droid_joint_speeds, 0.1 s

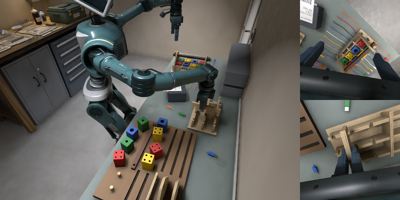R joints 96 56 -104 79 -82 79 -127, 531 -362 970, 3 7 -100, 51 86 8, 8. L joints 110 28 -86 88 -73 103 -118, 468 110 1163, 0 0 -100, 0 100 0, 110. Torso joints 425. Base. Camera 232 -1022 1599, 4 76 -65, 100 -8 -3

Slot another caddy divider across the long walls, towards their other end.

[-0.14, -0.14, -0.02, -0.13, -0.04, -0.12, -0.11, 1.00, 0.00, 0.00, 0.00, 0.01, 0.00, 0.00, 0.01, 0.00, 0.000, 0.000, 0.000, 0.00]
